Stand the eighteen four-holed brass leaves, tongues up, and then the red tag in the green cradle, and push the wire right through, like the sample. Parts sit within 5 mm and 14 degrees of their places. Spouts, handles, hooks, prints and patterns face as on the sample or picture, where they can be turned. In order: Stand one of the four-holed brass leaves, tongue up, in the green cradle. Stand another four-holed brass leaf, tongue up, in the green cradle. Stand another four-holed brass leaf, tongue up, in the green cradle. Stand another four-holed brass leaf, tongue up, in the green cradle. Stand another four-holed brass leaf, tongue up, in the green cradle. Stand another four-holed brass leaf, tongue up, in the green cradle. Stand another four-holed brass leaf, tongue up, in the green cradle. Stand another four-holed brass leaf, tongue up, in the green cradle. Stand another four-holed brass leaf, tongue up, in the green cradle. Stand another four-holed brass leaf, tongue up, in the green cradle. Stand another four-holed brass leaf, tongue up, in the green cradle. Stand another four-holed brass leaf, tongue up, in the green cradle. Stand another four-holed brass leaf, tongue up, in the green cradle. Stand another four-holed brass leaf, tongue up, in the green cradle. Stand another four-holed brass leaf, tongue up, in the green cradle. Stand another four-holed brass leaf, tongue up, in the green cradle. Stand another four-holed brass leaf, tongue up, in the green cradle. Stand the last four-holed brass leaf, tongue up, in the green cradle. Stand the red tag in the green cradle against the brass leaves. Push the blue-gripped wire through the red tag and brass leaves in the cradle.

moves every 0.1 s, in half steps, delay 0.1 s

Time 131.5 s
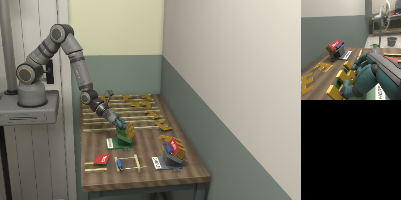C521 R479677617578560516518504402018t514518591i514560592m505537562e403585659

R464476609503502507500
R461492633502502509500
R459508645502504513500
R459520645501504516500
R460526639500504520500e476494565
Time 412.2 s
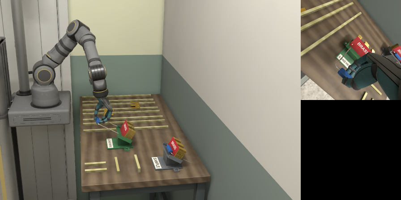C521 R450668610452587492586549515010t513527604i517550605m504550605e420584672

R520506502504498501500
R516504503
R510502502
hold
hold
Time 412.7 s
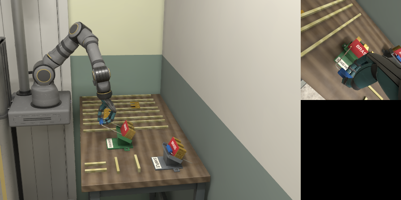C521 R454669611452587494586549517010t513527604i517550605m504550605e422586671

hold
R506502501
R510506502
R514508503
R512508502
R508504502
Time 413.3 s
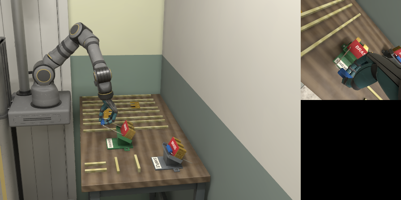C521 R455670611452587494586549517010t513527604i517550605m504550605e423587671

hold
hold
hold
R504502501t501514496i500491497m500496499
R508504502t503526488i499483492m500491496
R512506500t505536480i499476487m500487494
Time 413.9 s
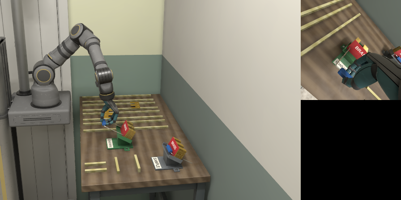C521 R456670611452587494586549517010t513527604i518550605m504550605e424587671

R516508501i499475487
R520510502i501475487
R524514505
R526514505
R526514505
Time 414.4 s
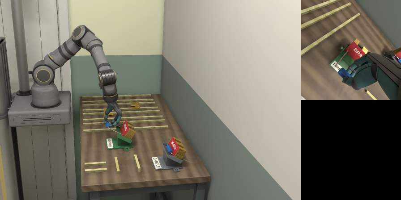C521 R460673612452587494586549517007t513529604i517549605m502549605e426589671

R524512505
R522512504
R516510503
R510506500t503527487i499481491m502491496
R506502499t501510497i500493498m501497499
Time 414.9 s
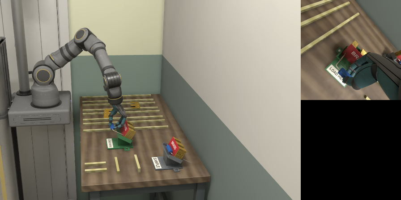C521 R465676613452587494586549517007t513529604i517549605m502549605e428592670

Rt500499500i499500500m499500500
Rt499499500i499501500m499501500
Rt500499500i499502500m499502500
R500500500t500499499i499502499m500503499
Rt500495499i499506499m500506499
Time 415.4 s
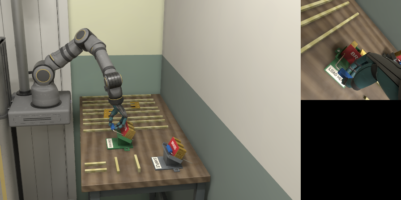C521 R466676613452587494586549517013t513526604i517551605m502552605e429593670

Rt500495500i500505500m501505500
Rt500497501m501503501
hold
Ri501500500
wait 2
R502496500
R506490501
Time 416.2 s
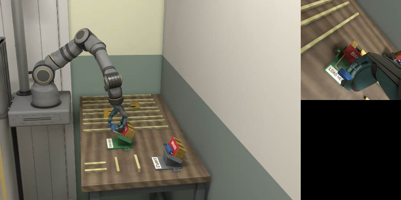C521 R465676613452587494586549517022t513522605i518556605m503557605e429593670

R508484502
R508482502
R502482500502498490500
R494484499504500480500
R484488497506500469500
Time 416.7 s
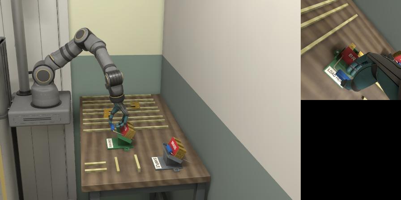C521 R467673613453588494586548517022t513522605i518556605m503557605e428592670

R478492496507500465500
R476494495507500463500
R474494495508500461500
R474494497508500461500
R472496497508500459500
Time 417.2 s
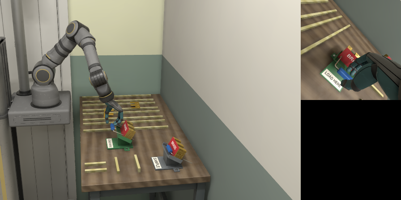C521 R463671612477597498596523519022t513522605i518556605m503557605e419583667

R470498496508500459500
R471502494508500459500
R476508495506500471500
R485514495
R498516500
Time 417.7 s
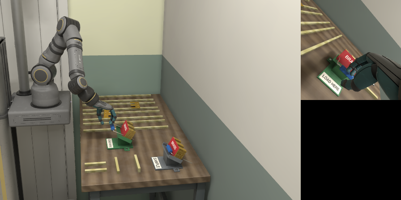C521 R458671612508600504598492519022t513522605i518556605m503557605e411578660

R508516502
R518516503
R524516505
R531518506
R533518506
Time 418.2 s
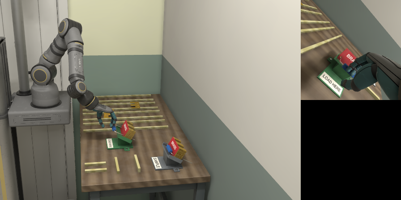C521 R459675612509599504598490519022t513522605i518556605m503557605e414580658

R533518506
R529516506
R524514505
R518510503
R512506502
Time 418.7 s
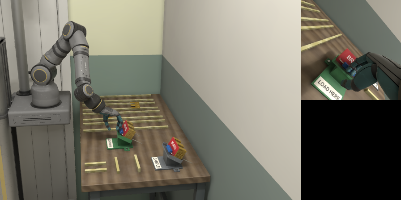C521 R466679613509599504598490519022t513522605i518556605m503557605e418583658

R510504502
R508504502
R508504502
Rm501504501
hold
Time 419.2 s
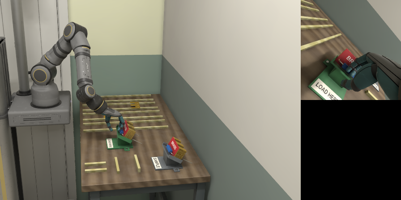C521 R468680614509599504598490519020t513522605i518556605m503553604e419584658

Rm501506502
Ri500502501
Rm500507503
Rt500498499i500504500m500510502
R502496502t500492500i499511500m500517502
R498488502t500487500i499518500m500522501
R494472501t500484500i499525499m500531499
R490460498t500488500i500524498m499529498
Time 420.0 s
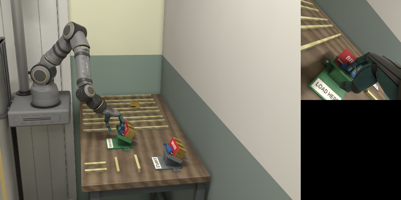C521 R467679613509599504598490519034t513515605i517562605m504562605e418583658

R484446497i500516498
R476436495i501499500m500497500
R473430495i501492502m500489502
R474432495m500489502
R476436495m500494501
